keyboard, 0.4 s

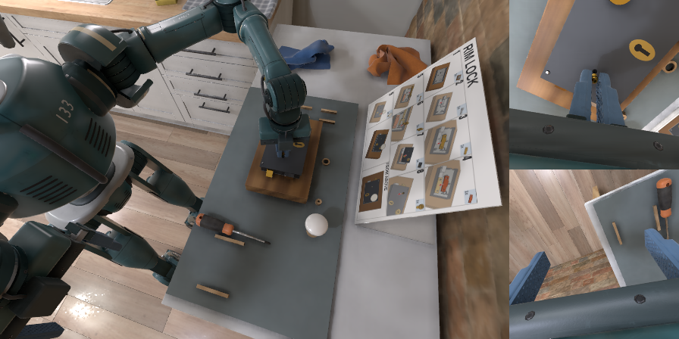R -268 360 18, 1 100 1, 44 -1 90, 110. L 34 548 341, 0 100 1, 100 0 4, 8. Base. Camera 656, -7 88 47, 100 7 0

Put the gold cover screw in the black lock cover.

L> d1 f7 w1 x8
